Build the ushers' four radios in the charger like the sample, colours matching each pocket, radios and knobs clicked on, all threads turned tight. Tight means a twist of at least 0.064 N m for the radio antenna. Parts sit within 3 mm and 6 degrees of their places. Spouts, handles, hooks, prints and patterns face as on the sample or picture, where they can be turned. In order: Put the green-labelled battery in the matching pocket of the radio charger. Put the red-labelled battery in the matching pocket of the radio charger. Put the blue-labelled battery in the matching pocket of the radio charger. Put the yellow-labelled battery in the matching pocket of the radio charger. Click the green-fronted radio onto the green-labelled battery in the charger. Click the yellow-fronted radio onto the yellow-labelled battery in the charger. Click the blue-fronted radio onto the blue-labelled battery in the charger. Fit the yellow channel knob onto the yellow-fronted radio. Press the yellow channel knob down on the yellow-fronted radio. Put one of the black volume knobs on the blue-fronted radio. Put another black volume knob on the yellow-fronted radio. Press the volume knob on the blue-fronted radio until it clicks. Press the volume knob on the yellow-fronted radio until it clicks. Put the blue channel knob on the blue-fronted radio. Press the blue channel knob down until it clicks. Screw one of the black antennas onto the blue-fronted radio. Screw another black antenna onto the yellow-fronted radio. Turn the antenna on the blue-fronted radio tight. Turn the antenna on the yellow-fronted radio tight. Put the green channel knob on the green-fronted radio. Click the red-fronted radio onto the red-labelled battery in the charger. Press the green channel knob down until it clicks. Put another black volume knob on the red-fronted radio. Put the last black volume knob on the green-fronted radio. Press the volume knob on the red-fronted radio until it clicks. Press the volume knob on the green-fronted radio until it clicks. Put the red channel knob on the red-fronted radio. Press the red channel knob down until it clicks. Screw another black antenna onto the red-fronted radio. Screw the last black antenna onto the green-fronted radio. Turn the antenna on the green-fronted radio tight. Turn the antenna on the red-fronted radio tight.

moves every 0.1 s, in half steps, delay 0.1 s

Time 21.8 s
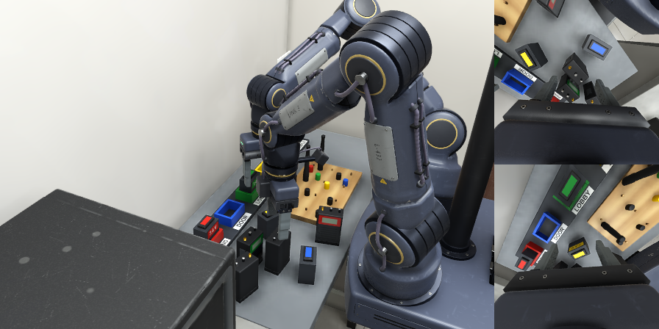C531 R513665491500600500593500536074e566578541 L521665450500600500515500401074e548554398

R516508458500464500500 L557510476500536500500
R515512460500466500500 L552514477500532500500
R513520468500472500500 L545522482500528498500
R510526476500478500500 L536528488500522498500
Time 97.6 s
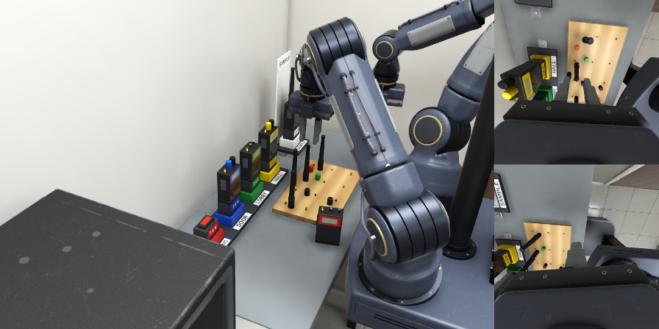C531 R590654543500600500596500472000e646555506 L543660535500600500590500456027e541572462

L500542498500500500500
L500540498
L501534496
L501524496
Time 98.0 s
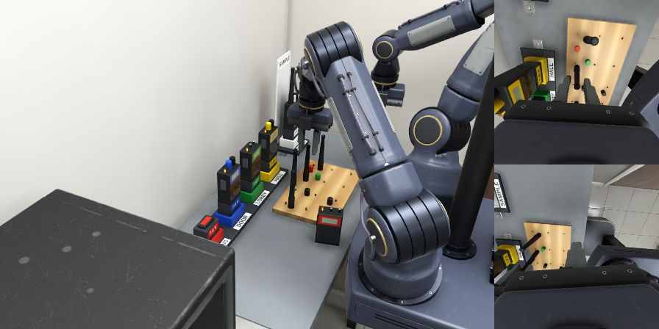C531 R590654543500600500596500472000e646555506 L543669535500600500590500456027e541575465

L500514498
L500506498
hold
hold
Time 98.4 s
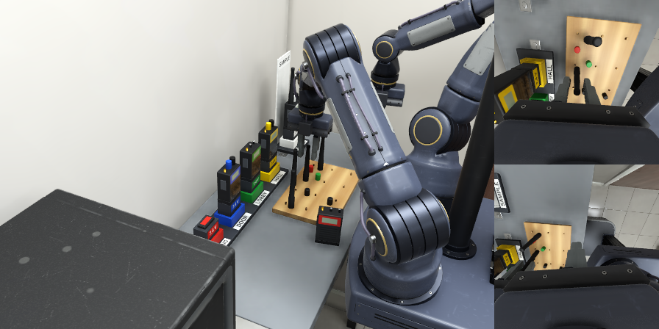C531 R590654543500600500596500472000e646555506 L543671535500600500590500456027e541575466

L501498496500500500473
hold
hold
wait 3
L500496498
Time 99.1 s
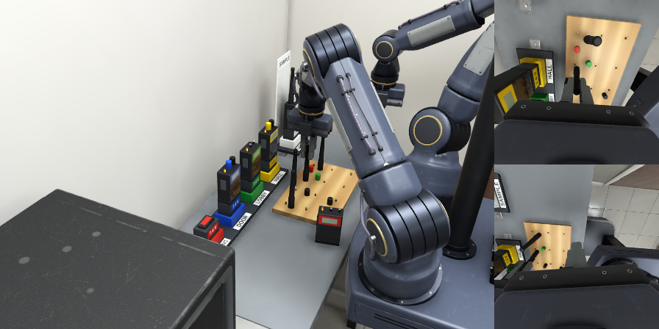C531 R590654543500600500596500472000e646555506 L543671535500600500590500456010e541575466

L500486498
R498498498500500500527 L501470496e496492489
R490498498 L498448489500498500500e497482477
R477496501 L495430478500494500500e500470465
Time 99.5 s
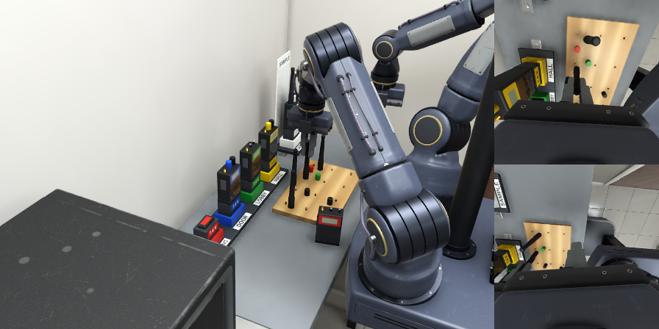C531 R589654544500600500596500472000e645555507 L543667534500600500590500456009e540573463

R456494506 L487420460500490500500e500460447
R436492510 L478420442500486500500
R419492512 L468426431500482500500
R410492517 L463434426500480500500
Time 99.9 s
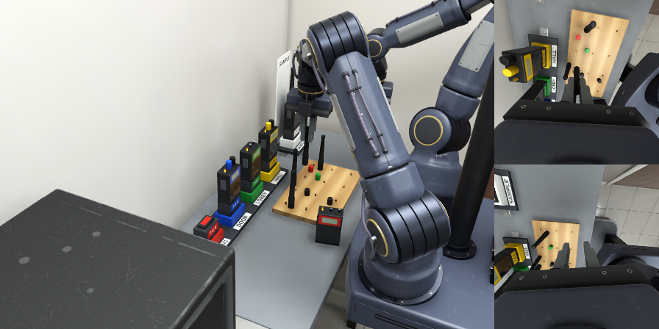C531 R578653545501600500596500472027e637554519 L539650525500600501593501464009e540564449

R410496517 L456440422498476500500
R419502512 L448444423498474500500
R437512508 L439448425498474500500
R458520505 L434454430500474500500
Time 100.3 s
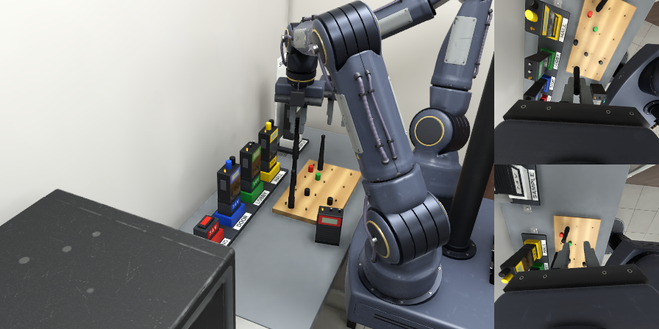C531 R560653549501600500596499472027e624555533 L529638509500600501598500481009e541557432

R479522503 L427456434500474500500
R494516501 L423460443500474502500
R500510498 L413462450500472502500
R502506498 L409468457500472500500
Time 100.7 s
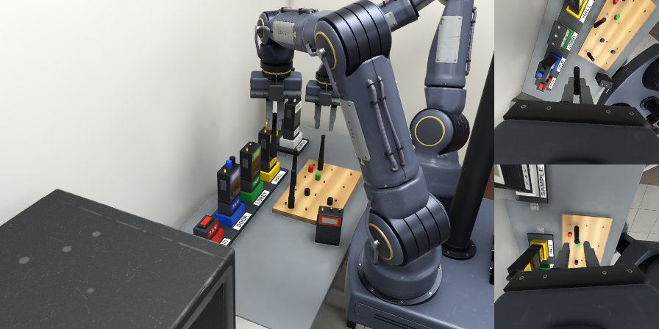C531 R555657550500600500596500472027e620557537 L512629496500600501600500501009e540556423

R502502498 L411478466500474500500e472510496
L417490475500478502500
L432504483500484502500
L451516489500488500500
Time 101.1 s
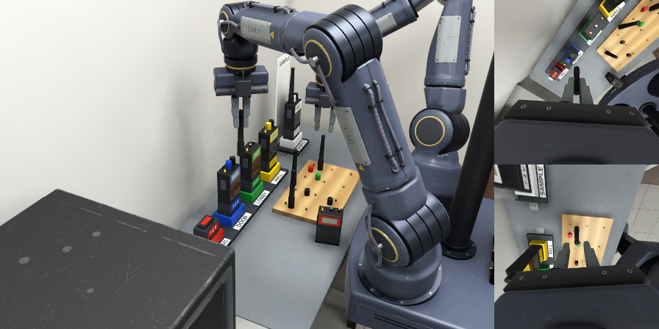C531 R555658550500600500596500472027e620557537 L494625489500600500598500519009e534558423

L475522494
L493520496500498500500
L500512498
hold
